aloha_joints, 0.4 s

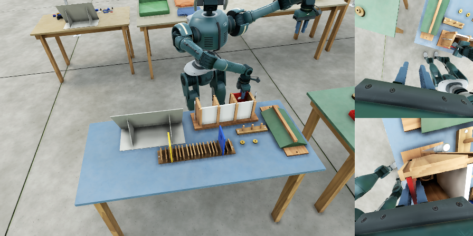R joints 91 1 -118 89 -89 62 16, 389 52 136, 0 0 -100, 95 -31 0, 13. L joints 133 59 -104 84 -70 115 9, 431 380 529, 0 0 -100, -30 -95 -1, 30. Torso joints 492. Base. Camera 1364 -875 1203, -66 29 -69, 45 89 -5
[2.316, 1.029, -1.808, 1.468, -1.230, 2.010, 0.163, 0.27, 1.588, 0.010, -2.053, 1.560, -1.547, 1.085, 0.287, 0.12, 0.492, 0.000, 0.000, 0.000]

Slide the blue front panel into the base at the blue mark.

[2.316, 1.029, -1.808, 1.469, -1.230, 2.010, 0.163, 0.27, 1.607, 0.017, -2.039, 1.575, -1.533, 1.100, 0.287, 0.20, 0.492, 0.000, 0.000, 0.000]
